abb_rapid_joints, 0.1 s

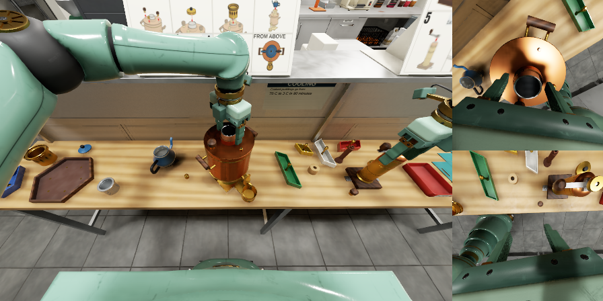R joints 133 87 -119 114 134 -117 55, 378 -451 281, -2 -1 -100, 20 -98 0, 66. L joints 111 8 -104 84 135 -96 54, 480 -9 269, -2 0 -100, -75 -66 1, 75. Torso joints 322. Base. Head 0 52. Camera 147 0 602, 62 0 -78, 0 -100 0
T_ROB_R: MoveAbsJ [132.7,86.7,-119.2,113.5,133.6,-117.5,54.6], vmax, fine, tool0;
T_ROB_R: g_MoveTo 66.4;
T_ROB_L: MoveAbsJ [111.2,7.8,-103.5,83.9,135.0,-96.4,53.8], vmax, fine, tool0;
T_ROB_L: g_MoveTo 74.7;
Set_torso [322.5];
Set_base [0.0,0.0,0.0];
Set_head [-0.1,51.6];

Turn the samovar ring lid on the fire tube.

T_ROB_L: MoveAbsJ [110.2,7.9,-103.8,84.3,133.5,-95.4,53.8], vmax, fine, tool0;
Set_base [0.0,-0.1,0.0];
